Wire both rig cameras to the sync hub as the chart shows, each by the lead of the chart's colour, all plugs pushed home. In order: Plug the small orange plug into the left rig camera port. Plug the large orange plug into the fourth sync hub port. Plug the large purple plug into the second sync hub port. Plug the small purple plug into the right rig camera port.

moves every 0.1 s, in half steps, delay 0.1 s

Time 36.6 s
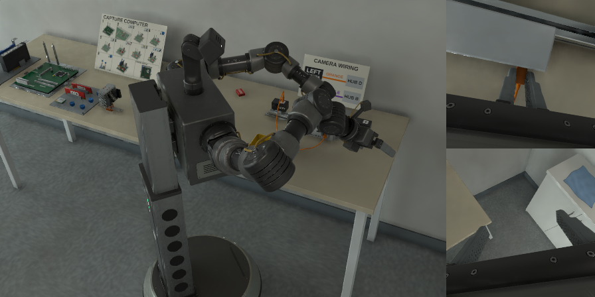C539 R609742539571569517553465423110e523702479 L599834677517593533589500454016e544742686

L497500501
L497500498
hold
hold
hold
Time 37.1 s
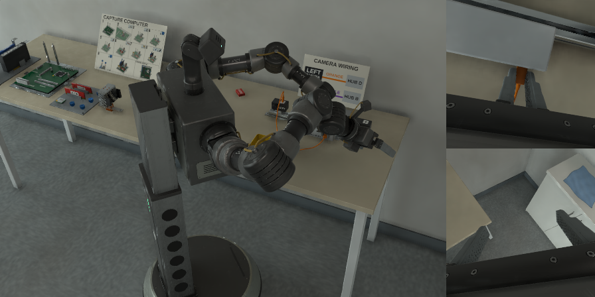C539 R609742539571569517553465423110e522702479 L599834677517593533589500454016e544742686

L498500496500500500514
hold
hold
hold
hold
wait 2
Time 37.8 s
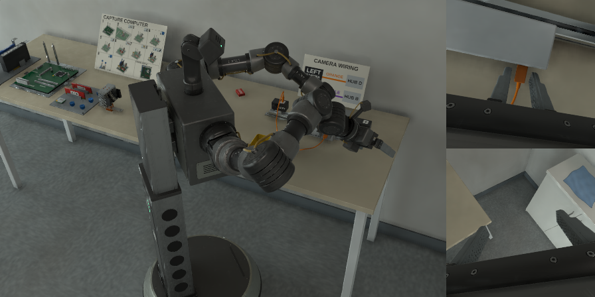C539 R608742539571569517553465423110e522702479 L599834677517593533589500454030e544743686

hold
R500496500 L497494501
R500482500e500484500 L499482502e499482502
R500464500e500466500 L500464500e499464502
R497448501e499450502 L500450500e500450500
R497442501e496446502 L498444499e499446502
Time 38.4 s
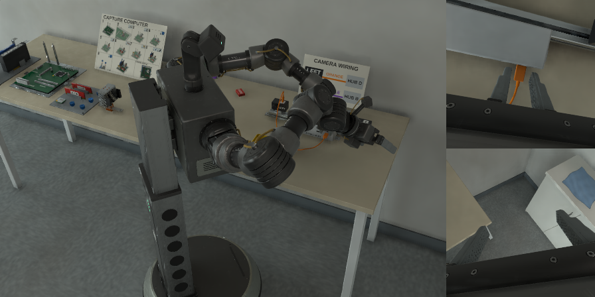C539 R609736539571569517553465423110e522697479 L599828677518593533589500454030e544737686

R499444502e498448503 L499444502e499448502
R500454500e500456500 L500454500e499454502
R500462500e501460498 L500462500e500460500
R500472500e505466496 L500472500e501468498
hold
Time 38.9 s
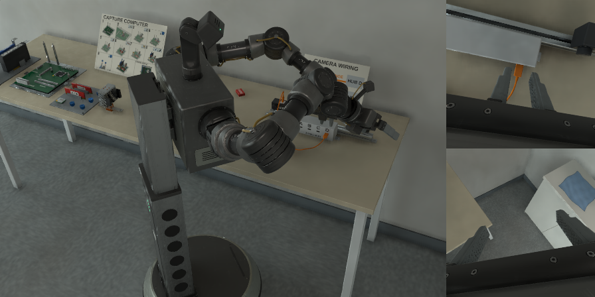C539 R608725539571569517553465423110e522686479 L599817677517593533589500454030e544725686

R500498500 L500498500
hold
hold
hold
L492494509500502500531
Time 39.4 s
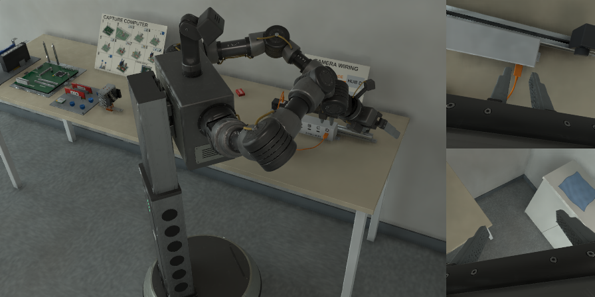C539 R609725539571569517553465423110e523685479 L599817677517593533589500454030e544725686

L484488518500506500500
L469478537500510500500
L455470552500516500500
L440458571500522500500
L430452583500524500500
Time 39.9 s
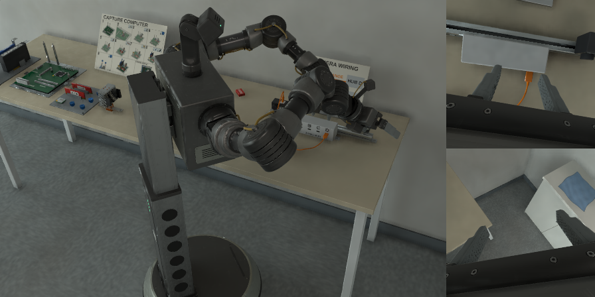C539 R609725539571569517553465423110e522685479 L591811686521592532583500444061e540717702

L424448589500526500500e435434620
L422448588500526500500
L422448588499528502500
L422448588499528502500
L424450589500526500500
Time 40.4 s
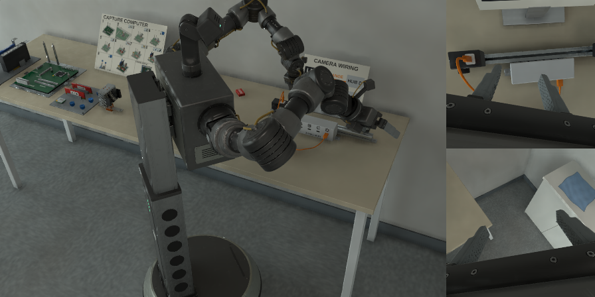C539 R609725539571569517553465423110e522685479 L572798708529592526568499427061e521703732

L423450591502526501500
L420456591502526501500e374478595
L420464591500526500500e366492590
L418474590500526500500e355510588
L416482593500528500500e345526581
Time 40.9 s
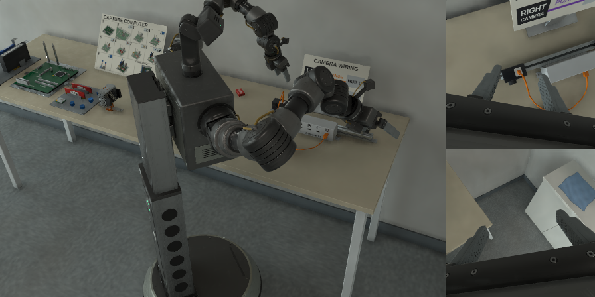C539 R609725539571569517553465423110e522685479 L553788731534592519549500413061e489700756

L416492593500528500500
L415496595500526500500
L416500593500526500500
L418500595502526501500
L415500595502528501500
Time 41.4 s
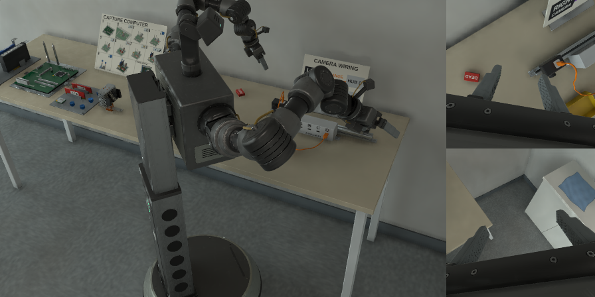C539 R608725539571569517553465423110e523685479 L532787754538592511528499404061e450715769

L416500593500528500500
L416502593500526500500
L416506593500526500500
L417514592502526501500
L418526590502528501500
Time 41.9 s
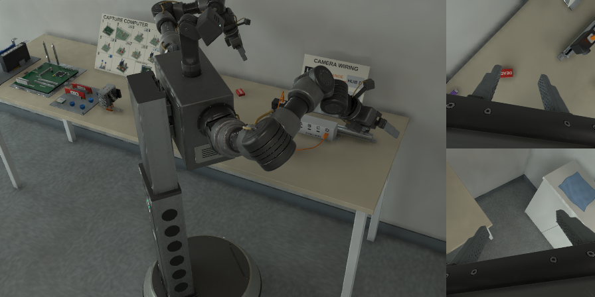C539 R608725539571569517553465423110e523685479 L511788777540592501505499400061e425733768

L422542588502528501500
L425556583501526498500
L430570579503526499500
L432580575502526501500
L437582571502528501500
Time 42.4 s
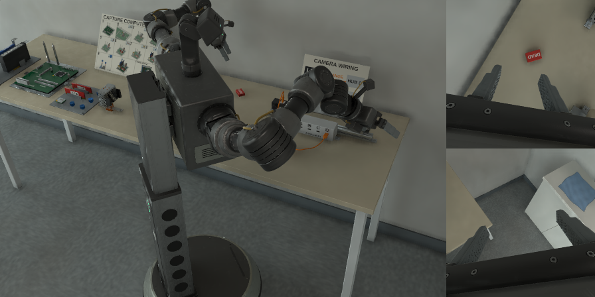C539 R608725539571568517553465423110e522685479 L493803798540591492482499402061e418740766

L436584570502528501500
L437584569503526499500
L438584570503526499500
L444574564502524501500e584498521
L454562553502520501500e584514518
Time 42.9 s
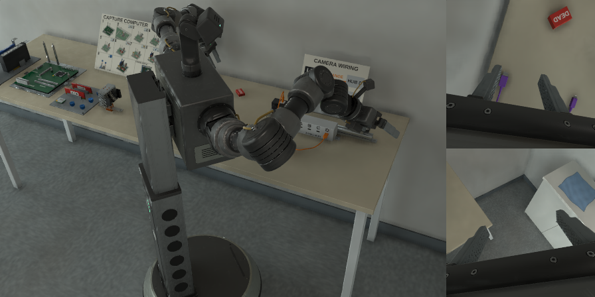C539 R608725539571568517553465423110e522685479 L477823814538591483460499408061e431736770

L469546537502514501500
L481528521500508500500
L492512509500504500500
L496504502
hold
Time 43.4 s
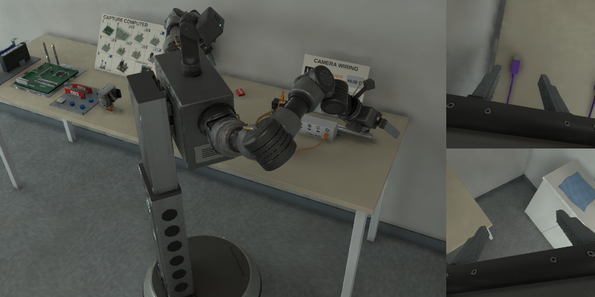C539 R608725539571569517553465423110e523685479 L472829820536591480454499411061e441740771

hold
hold
L503508499502500501492
L505520496
L509544494
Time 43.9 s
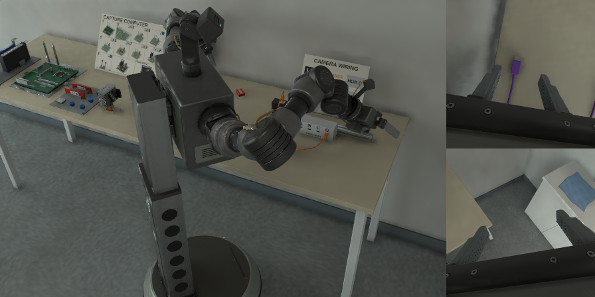C539 R608725539571569517553465423110e523685479 L473831820536591481454500411054e440741771

L511558490
L511554490
L506536494
L504516498
hold
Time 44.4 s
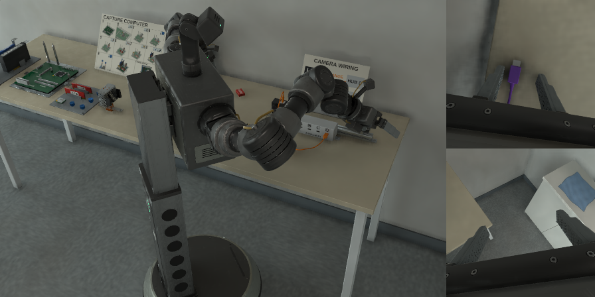C539 R608725539571569517553465423110e523685479 L475842818536591481454499411053e441746771

hold
L500500500501500498460
L500500500501500498460
L498500499500500500460
L500498500500500500460
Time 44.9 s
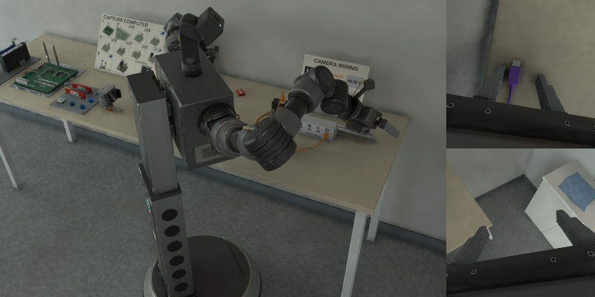C539 R608725539571569517553465423110e523685479 L475842818536591481454500411037e441746771

L500500500500500500463
L500500500
hold
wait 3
L500490500
L501478498
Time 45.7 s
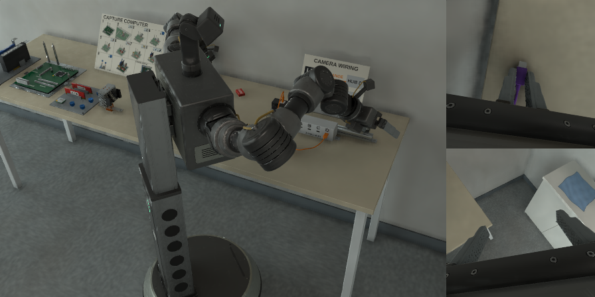C539 R608725539571569517553465423110e523685479 L475841818536591481454500411016e441745771

L503458492500498500500
L506444480500496500500
L513434458500492500500
L518436438500488500500
L525446424499482502500
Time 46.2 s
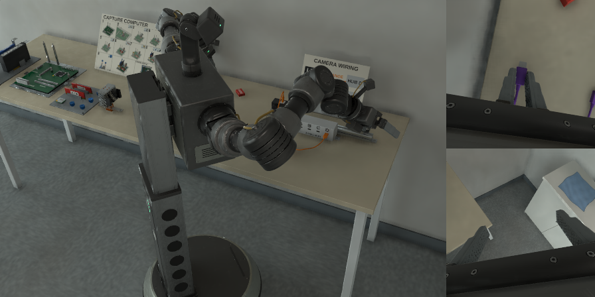C539 R609725539571569517553465423110e523685479 L477828811537592484459501409016e427738769

L528456416497480501500
L531464415498478499500
L532468414498478499500
L536468414500476500500e453520477
L541468414498476499500e468514484
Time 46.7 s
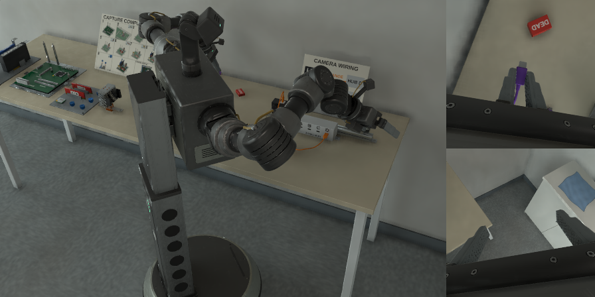C539 R608725539571569517553465423110e523685479 L485819790539592491477501403015e409740762

L548470414498478499500e487508494
L556472417498478499500e507498504
L567474422500478500500e526498512
L574474426500478500500
L577476428500478500500
